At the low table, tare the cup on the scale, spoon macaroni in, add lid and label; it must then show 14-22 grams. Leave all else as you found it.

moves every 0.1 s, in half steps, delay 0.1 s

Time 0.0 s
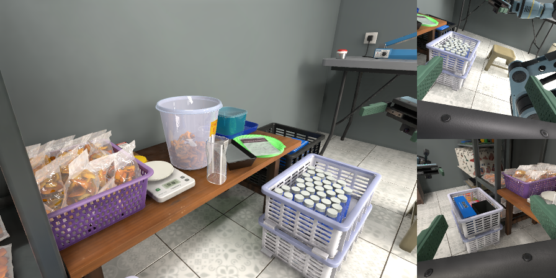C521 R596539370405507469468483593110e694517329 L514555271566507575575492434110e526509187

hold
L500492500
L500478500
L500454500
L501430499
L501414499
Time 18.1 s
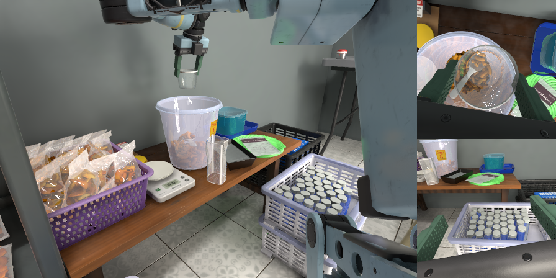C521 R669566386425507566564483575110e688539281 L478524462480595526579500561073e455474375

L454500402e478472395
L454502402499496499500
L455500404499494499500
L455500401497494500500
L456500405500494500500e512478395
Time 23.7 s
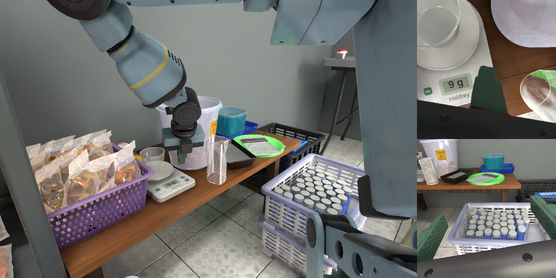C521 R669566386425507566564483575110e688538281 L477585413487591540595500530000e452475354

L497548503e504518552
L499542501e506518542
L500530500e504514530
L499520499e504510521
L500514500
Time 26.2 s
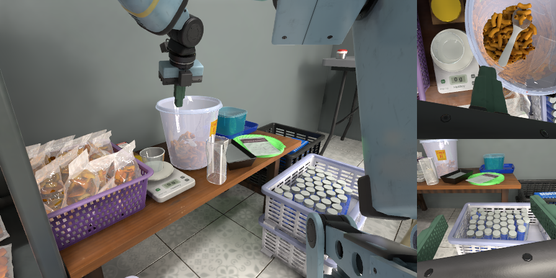C521 R669566386425507566564483575110e688539281 L476540426485593533590500543000e455454344

L496484538499494499500
L497492517
hold
hold
hold
L504508507497504500533
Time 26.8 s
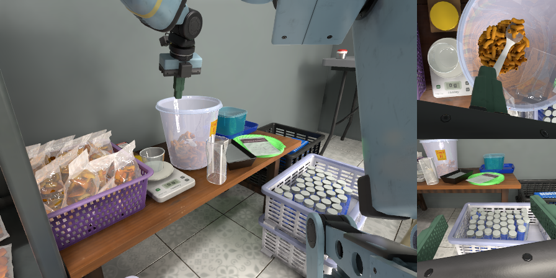C521 R669566386425507566564483575110e688538281 L475537433484594531589500546000e453457350

L510516518496508499500
L515528535492516497500
L523540548489524497500
L527552552487526496500
L527562550489526494500
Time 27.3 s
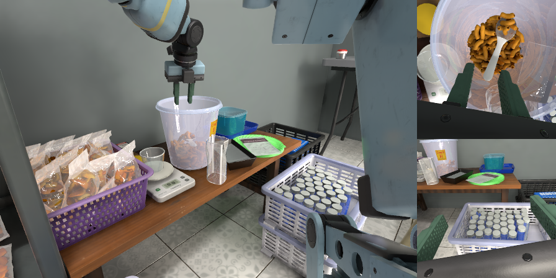C521 R669566386425507566564483575110e688538281 L480546443491596525595501531033e453467364

L521574538490520496500
L514584520493514499500
L508588506
L504582496500502500500
L501560493
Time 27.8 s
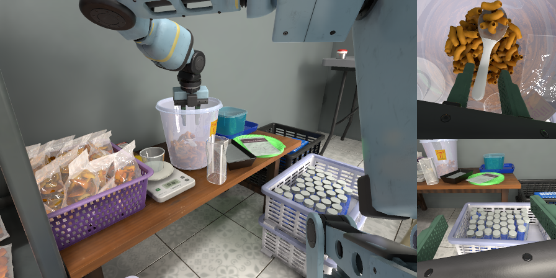C521 R669566386425507565564483575110e688538281 L483569448496598520598500519033e455479375

L501536496
L500516497
hold
hold
hold
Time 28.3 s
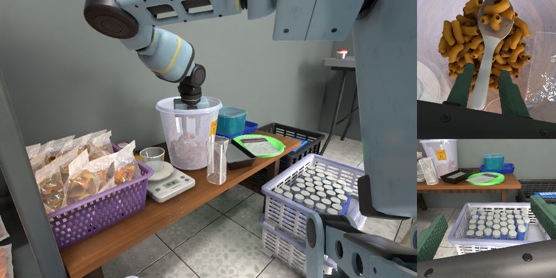C521 R669566386425507565564483575110e688538281 L483574447496598520598500519033e455481376

L500512503
L500528503501500499500
L499540501
L499542501
L501538501
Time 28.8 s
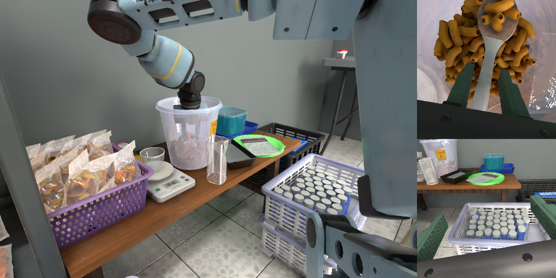C521 R669566386425507566564483575110e688538281 L483581447496598521598500519033e457485378

L500526500
L500514500
hold
hold
L500500500500500500467
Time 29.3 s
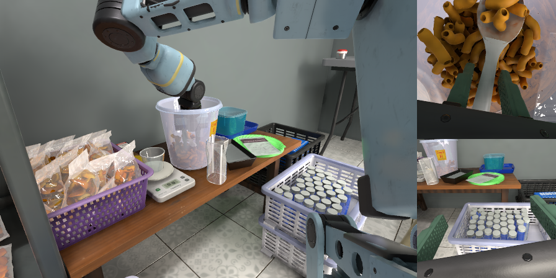C521 R669566386425507566564483575110e688538281 L483585447496598521598500519033e457487379

hold
hold
hold
hold
hold
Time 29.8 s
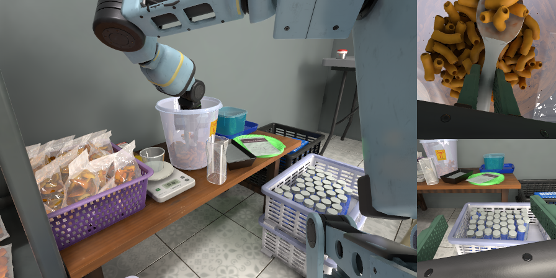C521 R669566386425507566564483575110e688538281 L483585447496598521598500519018e457487379

L500498500
L500488500497500500500
L500474500494500500500
L500460500487500499500
L501452499479500496500
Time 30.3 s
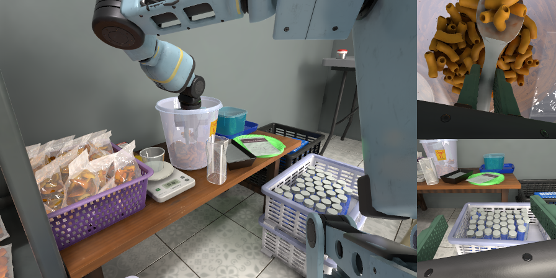C521 R669566386425507566564483575110e688538281 L483580447497599515598500519018e457485379

L501454496472500494500
L504456493469500494500
L506460492466500494500
L506464489466500494500e514508531
L507468484467500493500
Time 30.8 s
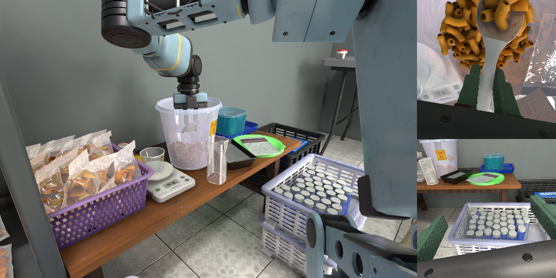C521 R669566386425507566564483575110e688538281 L484568445503599486598500519018e459486385

L507472482469500494500
L506478480469500494500
L504478482472502494500
L506484486476500496500
L503490492484500499500
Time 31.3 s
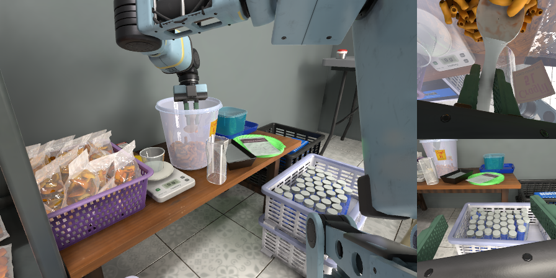C521 R669566386425507566564483575110e688538281 L486562441508592462598500519018e462489390

L501496496
hold
hold
hold
hold
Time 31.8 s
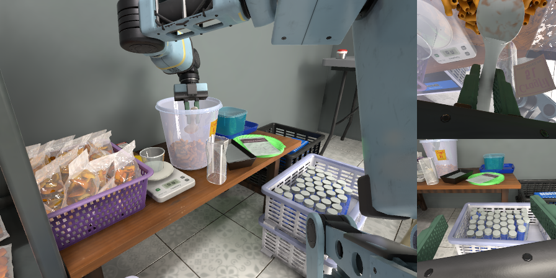C521 R669566386425507566564483575110e688538281 L487561440508590458598500519018e463490391

L500504494493500499500
L500510489487500499500
L503518483482502496500
L504524479479502496500
L501534487
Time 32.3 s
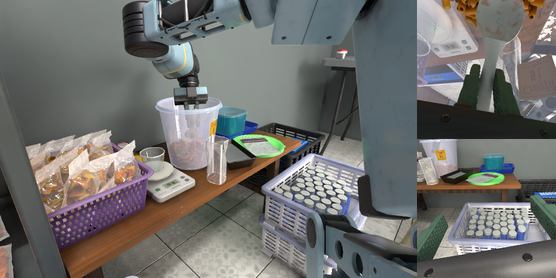C521 R669566386425507566564483575110e688538281 L487564437510585448598500518018e465492393

L500542497
L500544503503500500500
L499542504506500503500
L500540508511500503500
L500540511517500503500
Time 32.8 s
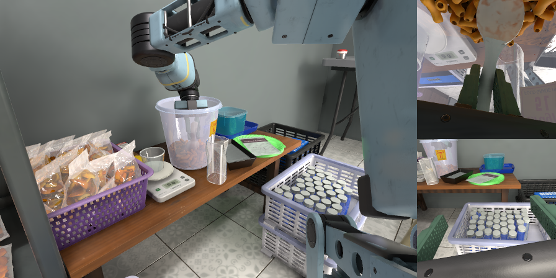C521 R670566386425507566564483575110e688538281 L487576437509586449598501518018e468498395

L496538516521500504500
L496536518523500503500
L497534520527498504500
L496532521528498506500
L497530523530500504500
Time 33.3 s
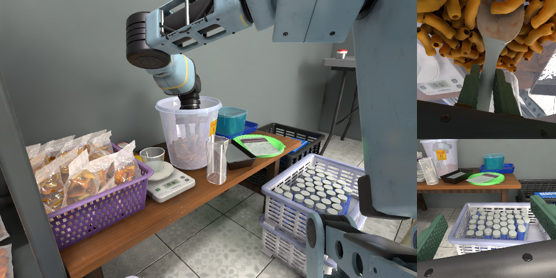C521 R669566386425507565564483575110e688538281 L486585442505596471598501519018e465497391

L496524524531500506500
L496508521531500506500
L499490516533500504500
L499476510530500504500
L500468506525500503500
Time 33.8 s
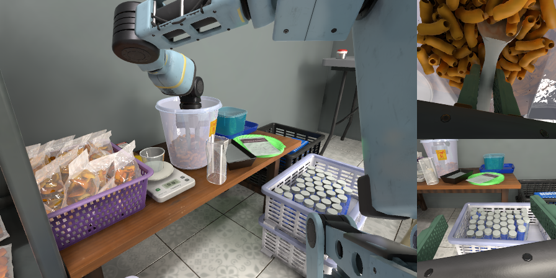C521 R669566386425507566564483575110e688538281 L485585446500600499598501519018e460492385

L500464503520500503500
L500460503514500503500
L501458499504500501500
L500456494496500499500
L501456493489500497500
